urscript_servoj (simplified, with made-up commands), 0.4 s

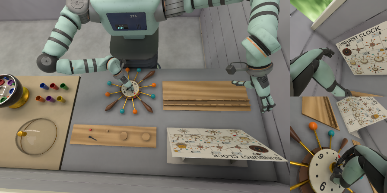R joints 85 44 -101 131 42 -71 104, 359 -16 785, 0 0 -100, 73 69 0, 4, tips 15 26 90, 15 50 91, 6 37 59. L joints 139 98 -119 97 -124 86 -144, 531 478 1101, 0 0 -100, -80 -61 0, 81, tips 13 28 92, 18 -107 92, 4 -108 93. Torso joints 198. Base. Camera 731 146 1619, -35 -7 -93, -4 100 -6
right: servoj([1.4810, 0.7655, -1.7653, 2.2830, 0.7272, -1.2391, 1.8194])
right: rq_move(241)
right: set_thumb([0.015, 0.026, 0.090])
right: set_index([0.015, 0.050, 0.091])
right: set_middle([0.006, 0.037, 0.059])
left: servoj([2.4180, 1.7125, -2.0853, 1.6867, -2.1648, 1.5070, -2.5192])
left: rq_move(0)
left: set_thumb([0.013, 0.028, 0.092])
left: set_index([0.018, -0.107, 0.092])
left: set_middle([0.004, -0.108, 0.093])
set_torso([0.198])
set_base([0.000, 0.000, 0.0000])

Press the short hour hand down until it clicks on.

right: servoj([1.4856, 0.7662, -1.7622, 2.2903, 0.7351, -1.2464, 1.8229])
right: rq_move(255)
right: set_thumb([0.015, 0.030, 0.088])
right: set_index([0.016, 0.046, 0.089])
right: set_middle([0.006, 0.037, 0.056])
left: servoj([2.4184, 1.7135, -2.0853, 1.6880, -2.1656, 1.5074, -2.5188])
left: set_thumb([0.013, 0.029, 0.092])
set_base([0.000, 0.000, -0.0002])
